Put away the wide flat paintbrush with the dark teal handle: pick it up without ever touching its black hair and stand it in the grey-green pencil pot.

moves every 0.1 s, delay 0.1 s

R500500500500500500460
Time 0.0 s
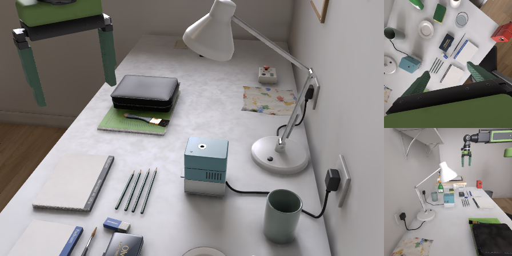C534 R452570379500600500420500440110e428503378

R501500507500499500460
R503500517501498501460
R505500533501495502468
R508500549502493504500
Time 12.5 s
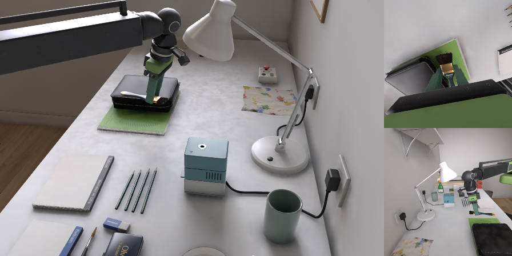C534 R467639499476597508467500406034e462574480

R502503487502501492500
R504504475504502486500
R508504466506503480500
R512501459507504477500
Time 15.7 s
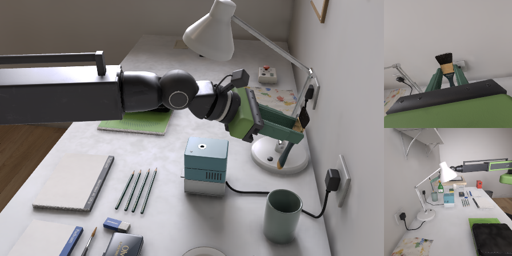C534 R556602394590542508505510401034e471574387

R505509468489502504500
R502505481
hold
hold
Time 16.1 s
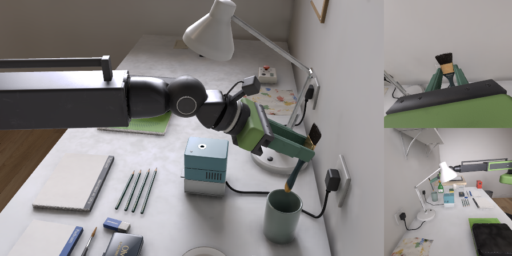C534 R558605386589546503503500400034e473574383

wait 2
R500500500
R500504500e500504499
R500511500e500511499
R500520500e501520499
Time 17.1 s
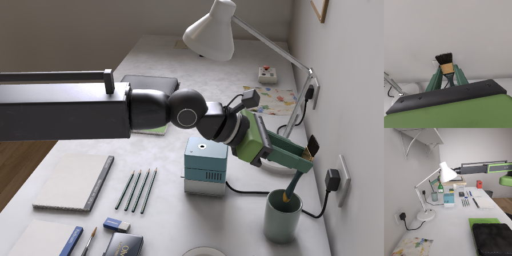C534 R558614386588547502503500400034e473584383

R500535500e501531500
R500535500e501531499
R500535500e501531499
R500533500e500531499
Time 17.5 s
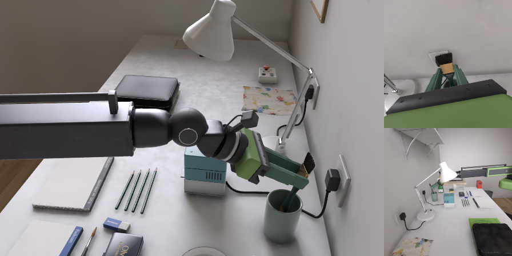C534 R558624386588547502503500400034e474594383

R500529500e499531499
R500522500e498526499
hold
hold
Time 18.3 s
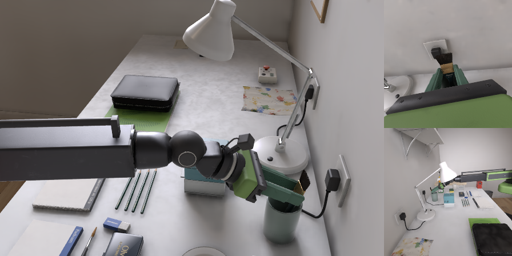C534 R558633386589546503503500400039e473603383

hold
hold
R500499500
R493496500500500498500
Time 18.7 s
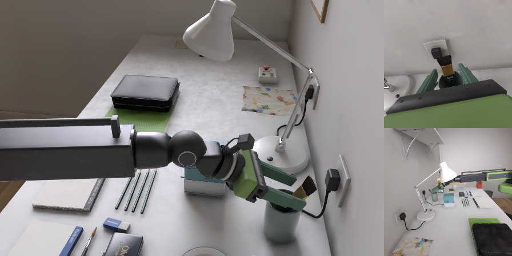C534 R558633386589546503503500400062e473603383

R484492500500500496500
R469486499500500494500
R456481499500500491500
R447477499500500489500
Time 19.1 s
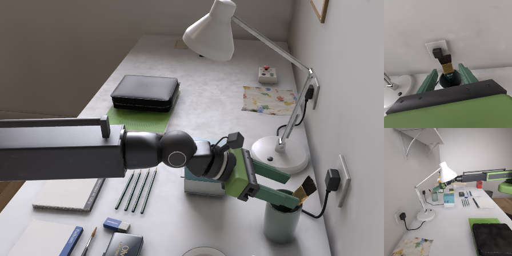C534 R550630386591541503503500400062e464603382

R443475499500500489500
R449477500500500490500
R458481500500500492500
R472487500500500494500
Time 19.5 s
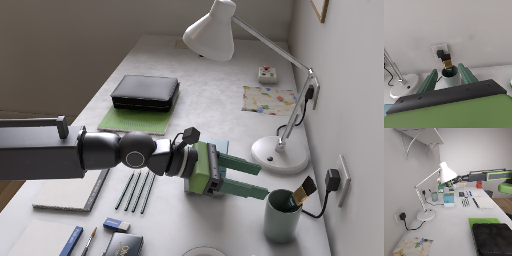C534 R534623385595531503503500400062e445603382

hold
hold
hold
hold
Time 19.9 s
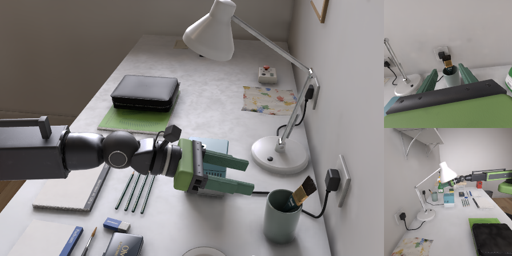C534 R530621385596528503503500400062e441603382

hold
hold
hold
hold
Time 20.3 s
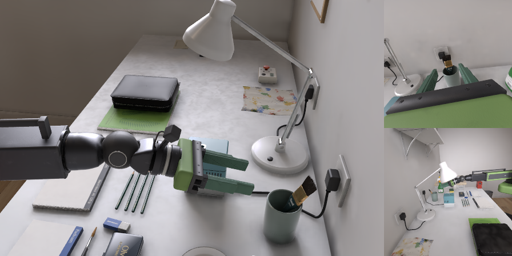C534 R530621385596528503503500400062e441603382

hold
hold
hold
hold
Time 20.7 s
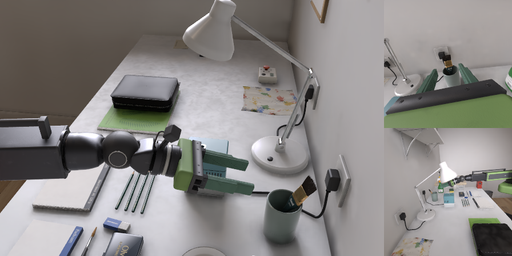C534 R530621385596528503503500400062e441603382

done
